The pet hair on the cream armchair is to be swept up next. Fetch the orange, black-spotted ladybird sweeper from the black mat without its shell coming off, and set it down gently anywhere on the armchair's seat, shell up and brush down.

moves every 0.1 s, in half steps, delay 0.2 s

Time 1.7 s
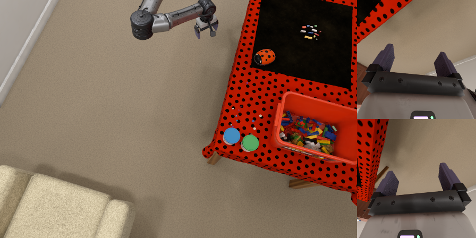C572 R550805470513599495412509454094e469754440 L607781550498599488418492443094e620751635

hold
B500500497
B500498489
B500496478
B500495467
B500493456
B501492447
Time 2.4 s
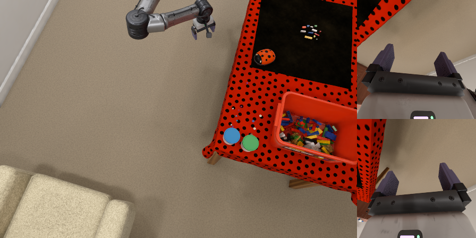C572 R542805466513599495409509459094e460754441 L605781542497599488415492449094e623751626

B501490439
B501489433
B503489428
B503488425
B503488423
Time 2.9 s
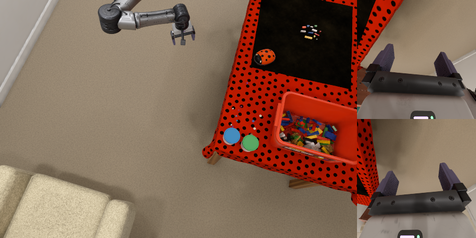C572 R515805455511599492403510479094e433754447 L592781517495599489406491467094e627751600

B505488422
B505488422
B505489425
B506491430
B506492437
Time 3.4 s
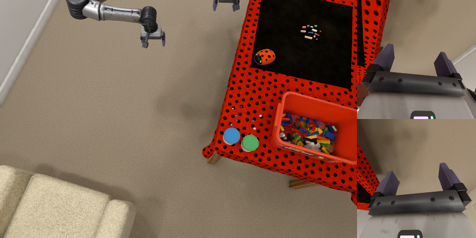C572 R476805450509599489401510508094e395754466 L567781487492599491400492496094e624751556

B505493445
B505494453
B504496462
B503497472
B502498483
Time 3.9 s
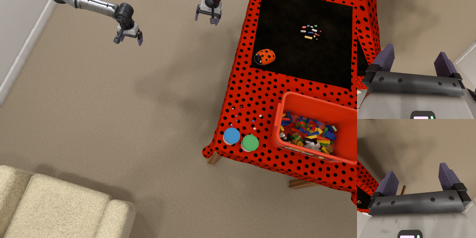C572 R448805453506599488405510530094e371754487 L545781469490599493402492518094e615751522

hold
hold
hold
hold
hold
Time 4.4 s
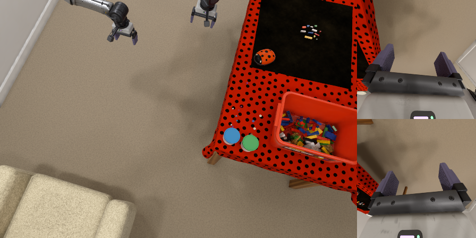C572 R443805455506599487406510534094e366754493 L541781467490599494403492522094e612751515

E502500
E517503
E543507
E575512
E606517
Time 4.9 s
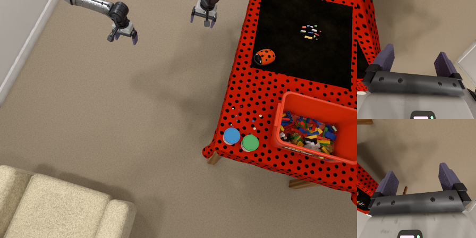C572 R443805455505599487406509534094e366754493 L541781467490599494403492522094e612751515

E631521
E646523
E651524
E645523
E629520
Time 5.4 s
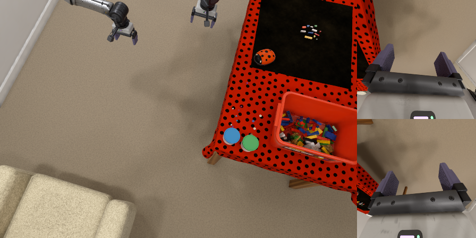C572 R443805454505599487406509534094e366754493 L541781467490599494403492522094e612751515

E604516
E571511
hold
hold
hold
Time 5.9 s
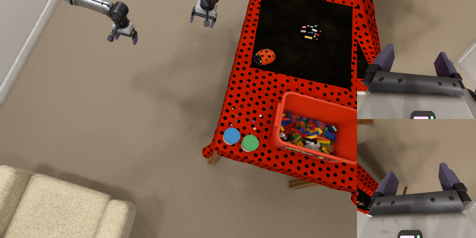C572 R443805454505599487406509534094e366754493 L541781467490599494403492522094e612751515

hold
hold
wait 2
R522500499497498499500 L519504501497498499500
R546502501494494501500 L539508504495496498500
R564504500492492502500e545644418 L556510507492494498500
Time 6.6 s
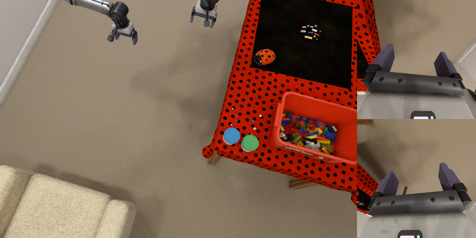C572 R444805454506599487406510533094e366757491 L542781467490599493403492521094e613751515

R570504499491492500500e566638415 L560512507490492498500
R579502499489492501500e582610411 L566514508488490499500
R592502499488490502500e600580406 L575516510487490498500
R606502498485488501500e611548407 L587518510487490498500
R608502499485488501500e612516416 L592518510487488498500
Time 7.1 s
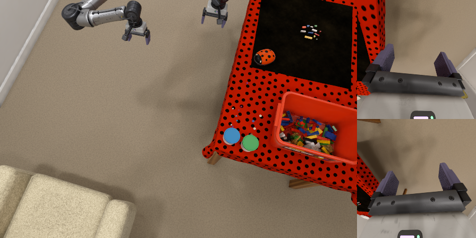C572 R462806454506598479404511526094e379785473 L557784468492598483401495515094e623753524

R606502500487488500500e608494427 L592520510485488497500
R606502500487486500500e604478436 L590520511485488497500
R606502500485486501500e606466444 L590518511485488497500
R608502499485488501500e603456450 L592516510485488497500
R606504500487488500500e604446461 L592518512486488499500
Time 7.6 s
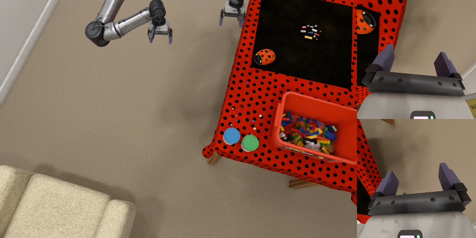C572 R492806454508594466402513512094e410789451 L582789471497595470400499505094e637759543

R606504500487486500500e604440470 L592518512487490498500
R607502502487486500500e606434478 L590518511486488496500
R606502500487488500500e603450486 L590518511485488497500
R608502499487488500500 L592518510485488497500
R609502501487488500500 L592518512485488497500
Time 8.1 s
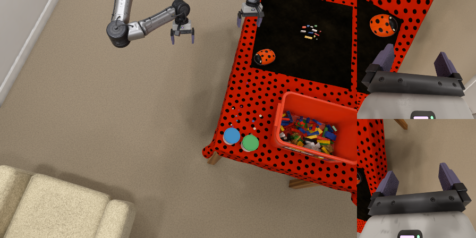C572 R524807454512588454401512497094e445771440 L610795475504590456400501493094e646765566

R609502501487486500500 L592516512486488499500
R606502500487486500500 L592516512486488499500
R606502500486486499500 L590518511485488497500
R609502501486488499500 L590518511485488497500e502508551
R609504501487488500500 L592518512485488497500e500502543
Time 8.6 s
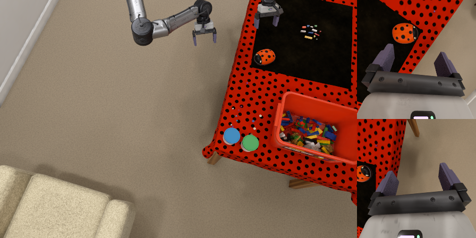C572 R551807454516582445402509485094e468770442 L632799477511583446402501482094e648770580

R609504501487486500500 L591516513486490496500
R608504499487486500500 L591518513486488496500
R606502500487488500500 L590518511485488497500
R607502502487488500500 L590516511485488497500
R606504500487486500500e576514553 L591514513486488499500e499508512
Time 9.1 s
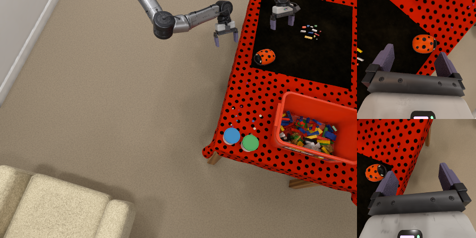C572 R581808454522573436404505473094e493768451 L657804481520575437404501472094e648772591

R598504500488488499500 L583514512487490498500e499502514
R580502501491490500500 L566514510489492497500e499502507
R555502500494492501500 L547508507492494498500e499506503
R524504499 L522504502e499506503
hold
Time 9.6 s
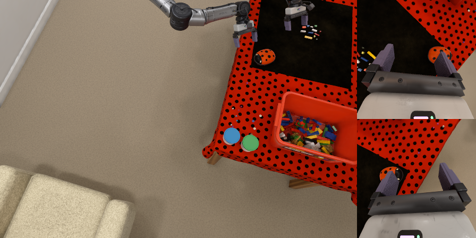C572 R606808454528566430407500463094e513769465 L679808484527567431407499463094e648773595

R499504498
hold
hold
R499502498 L500502500
R499512498e498514496 L500512500e500510500
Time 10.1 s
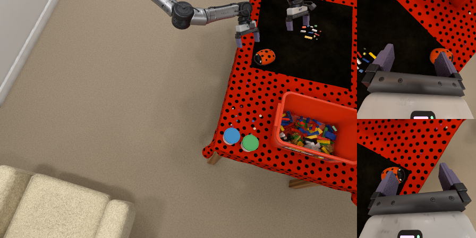C572 R608808454529565430408500462094e516770468 L681808484528566430407499462094e648774595

R500526500e499530498 L500528500e500526500
R498540501e499542498 L499540503e501542502
R498550501e499548498 L498548501e500546500
R500558500e500554500 L500558500e500550500
R502552499e500550500 L500552500e500548500
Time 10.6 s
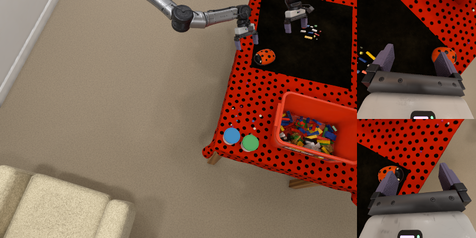C572 R608815454529566430408501462094e515776467 L681815484528566430407499462094e648779595

R500544500e500544500 L500546500e500546500
R500544500e499544498 L500544500e500544500
R500544500e499544498 L500546500e500544500
R500542500e499544498 L500542500e500544500
R500534500e499538498 L500534500e500542500
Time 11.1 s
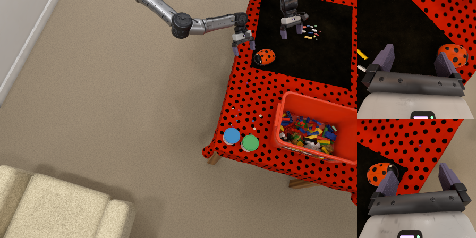C572 R608829454529566430408500462094e515789467 L681829484528566430407499462094e647792595

R500520500e499524498 L500518500e499530503
hold
L502500499
hold
hold
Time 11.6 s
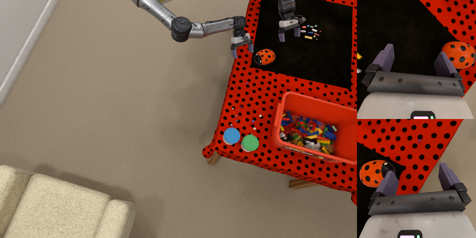C572 R608835454529566430408501462094e515797467 L681835484528566430407499462094e647801596

hold
R507516492499500498500 L499516489
R515532481 L500532475497500499500
R520548474 L498548462
R525556471499502498500 L498558454
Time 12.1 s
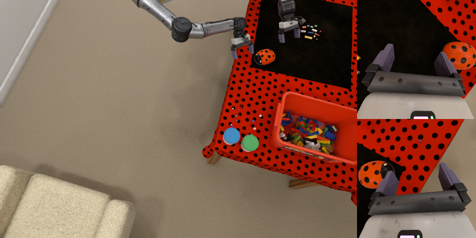C572 R609838452529565430407501462094e516799468 L681838481528565430407499462094e648802593

R525556471 L499558455
R523552474 L498550462497500499500
R520542487497500499500 L491540475
R518530500 L486532487
R517516507 L485516492
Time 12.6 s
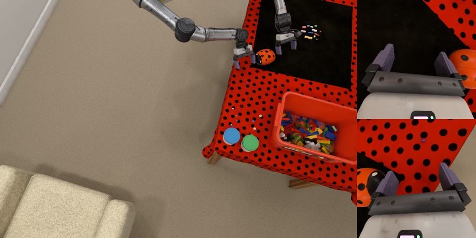C572 R615851445529565429407501463094e521807474 L680851471528564429407499463094e647807583

R518502509 L485502492
R518494509502498499500e513522520 L486494494
R514490506502498499500e502538517 L483490493
R508480507e503524510 L479478491
R509466509e505498504 L483464489
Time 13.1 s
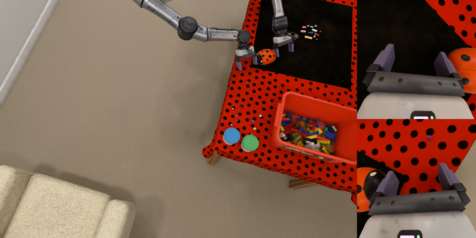C572 R619854446529564429407501463092e525812480 L678854470529564429408500462092e647809581

R512454510 L485456490
R512456510 L486458491
R509472513 L485476492
hold
hold
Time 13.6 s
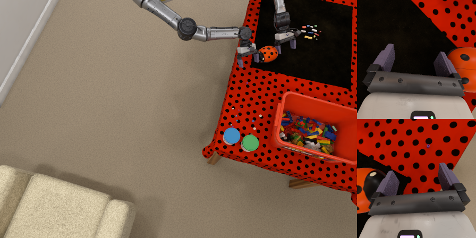C572 R619845445528564429407500463092e524812479 L677845470529564429408500462092e647806582

hold
R495482507501500497500 L471482488
R475466504 L451468485
R453450500 L426454480e502482495
R436444498 L410446480e502480490
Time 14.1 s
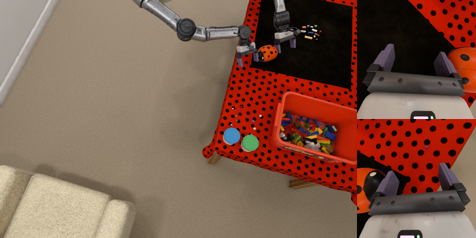C572 R616843445528564429407501464092e522811477 L675842470529564429408500462092e647806583

R422446498 L397446477499504503500e501484484
R415452498 L390454477
R409460494 L383460476
R406464493 L380466475
R404466494502500499500 L379470476498504501500
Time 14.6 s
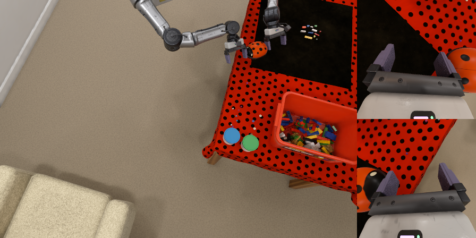C572 R594830442528564429407501464092e504808459 L653829466529564429407500462092e648802581

R404468494 L380468478e493488445
R406470493e418486464 L380468478
R406468493e416482470 L380470478
R405468492 L380468478499504503500
R406472493502502499500 L378472479
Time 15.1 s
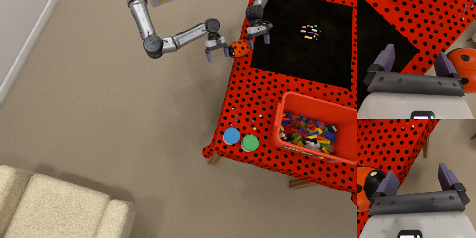C572 R563820438528564428407501464091e474805444 L622820461529564429407500463091e646799566

R404468494 L379470481
R406468493 L381470480
R410470493 L383470480
R415472493 L389472482
R433478497 L406478484
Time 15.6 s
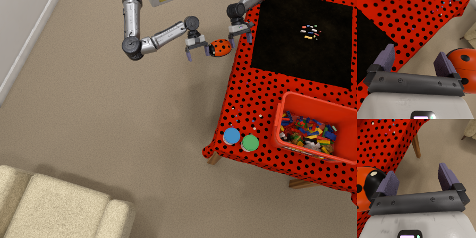C572 R538814434527564428406500465091e453803440 L597814457528564429407500463091e641797551

R454484499 L428484488
R481490503 L455490492
L476496497500504500500
hold
hold
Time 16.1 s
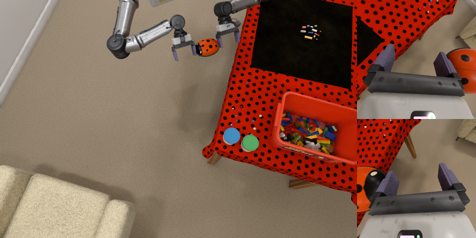C572 R522809432527564428406500465091e435801441 L581809454528564428407500464091e633794536

hold
E498500
L485500497 E484500
E457500
E424500
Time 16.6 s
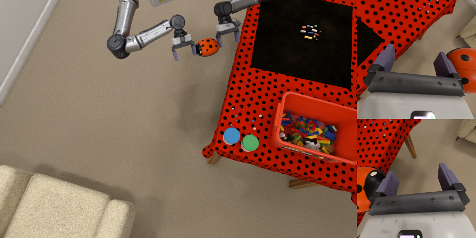C572 R522809432526564428406500466091e435801441 L581809455527564428407500464091e633794536

E393500
E370500
E359499
E361499
L486500497499502502500 E375499
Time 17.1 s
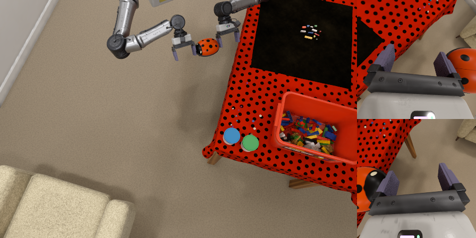C572 R522809432526564428406500466091e435801441 L581809454527564428407500464091e633794536

E401500
E436500
hold
L484500497
hold
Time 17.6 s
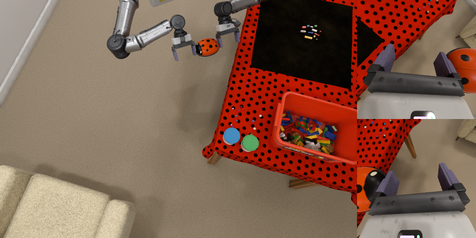C572 R522809432526564428406500466091e435801441 L582809454527564428407500464091e633794536

hold
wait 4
B501499497
B502498494
B504497492
B505496490
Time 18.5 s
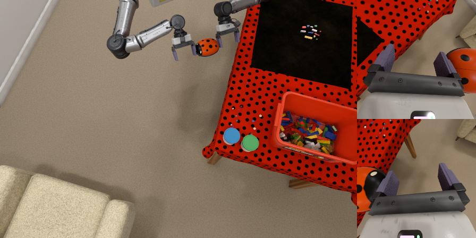C572 R521810432526564428406500466091e434801441 L581809454527564428406500465091e633794534

R512498508 B506494488
B506494486
B507494485
B507494484
B507494484
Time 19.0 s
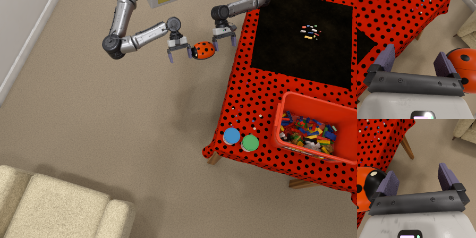C572 R514809427523564427404500470091e426801440 L574809446524564427405500469091e630794524

B508494484
B508494485
B507495486
B506496487
B505496488
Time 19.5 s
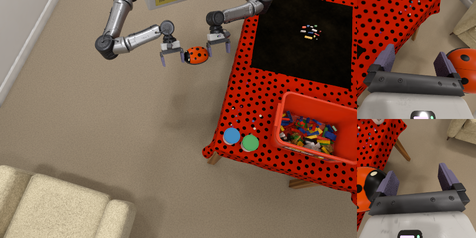C572 R504809421518564426403500476091e418801440 L566809436519564426403500474091e626794511

B505496490
B504497493
B502499496
hold
B501499498
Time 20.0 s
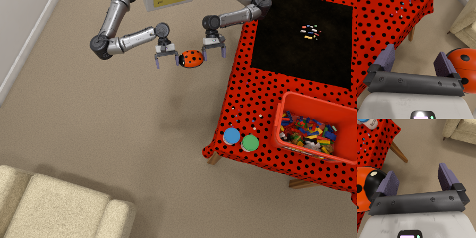C572 R498809418516564425402500480091e413801440 L560809431517564425402500478091e623794504

B502498496
B503498494
B504498492
B506496490
B507495487
